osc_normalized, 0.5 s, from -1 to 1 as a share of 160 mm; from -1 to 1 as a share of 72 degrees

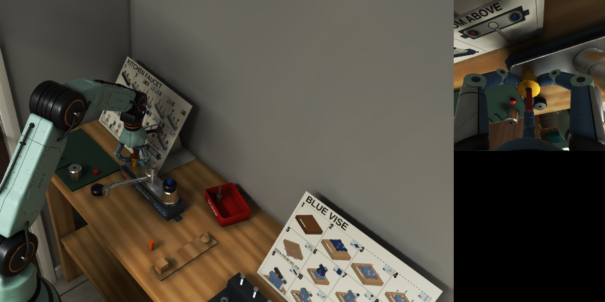R 482 179 84, 0 0 -100, -77 -64 0, 29, tips 0 -24 131, 19 11 132, -19 10 132. Base. Camera -189 -810 1125, 59 50 -63, 71 -70 11

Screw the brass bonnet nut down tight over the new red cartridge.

[-0.003, 0.002, -0.001, 0.002, 0.001, -0.045, 0.51, 0.000, -0.075, 0.024, 0.103, 0.054, 0.050, -0.099, 0.065, 0.052, 0.000, 0.000, 0.000]
